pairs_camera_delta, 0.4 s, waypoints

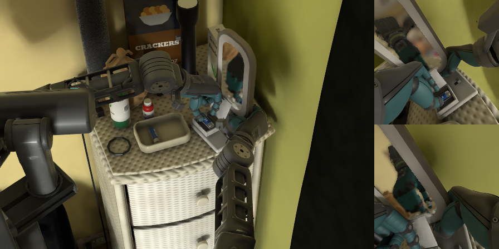R 129 -36 1562, -33 -36 87, 92 -33 22, 10, tips 11 33 121, 20 58 125, 4 59 125, -11 60 120. L 49 -27 1535, 9 64 76, -86 44 -27, 8, tips 15 -31 124, 15 -64 126, 7 -44 74, -10 -40 66. Base. Camera 1171, -2 -68 -74

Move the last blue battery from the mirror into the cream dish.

R: position x=-2 y=+9 z=+6 rotation rx=-1.1 ry=-0.1 rz=-0.7 grip=-10 thumb thumb_x=+8 thumb_y=+31 thumb_z=-14 index index_x=+0 index_y=-25 index_z=-12 middle middle_x=+1 middle_y=-14 middle_z=-6 ring ring_x=+0 ring_y=-2 ring_z=+0 | L: position x=-2 y=+13 z=+10 rotation rx=-0.1 ry=-0.1 rz=+0.1 thumb thumb_x=+0 thumb_y=+0 thumb_z=+0 index index_x=+1 index_y=+0 index_z=+0 middle middle_x=+0 middle_y=+0 middle_z=+0 ring ring_x=+0 ring_y=+0 ring_z=+0 | base forward=+0 left=+0 turn_left=+0.0
